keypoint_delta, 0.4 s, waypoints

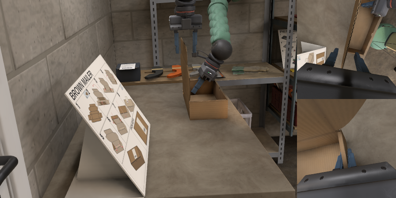R 173 439 1375, -57 82 1, 2 0 100, 9. L 121 220 1175, -1 100 0, 100 1 -2, 50. Base. Camera 463, -2 32 95, 100 6 0

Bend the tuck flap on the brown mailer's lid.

R502503500496498510496498492 L501505500447499500548500498 B500500500
